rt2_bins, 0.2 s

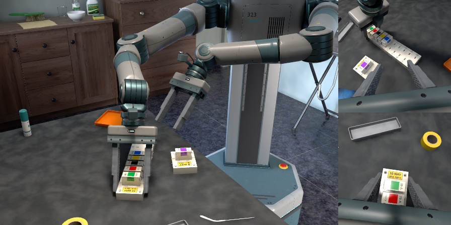R 877 -404 20, 50 3 -87, 6 -100 0, 70. L 623 -337 89, 56 -43 -71, -61 -79 -1, 72. Camera 1624 -192 614, -89 -13 -44, -13 99 -1

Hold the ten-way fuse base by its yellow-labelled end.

0 110 124 128 128 128 100 136 128 129 128 128 128 128 112
